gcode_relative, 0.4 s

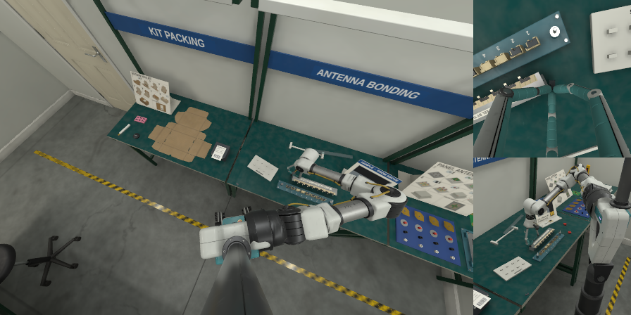R 341 -479 62, 0 0 -100, 100 9 0, 3, tips 0 -8 199, 7 5 200, -6 3 199. Base. Camera 36 -21 1160, 41 -6 -91, -16 -99 -1

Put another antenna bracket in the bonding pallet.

G91 G1 X-65.3 Y-23.9 Z1.9 A-0.3 B-0.1 C-28.1 S0.4
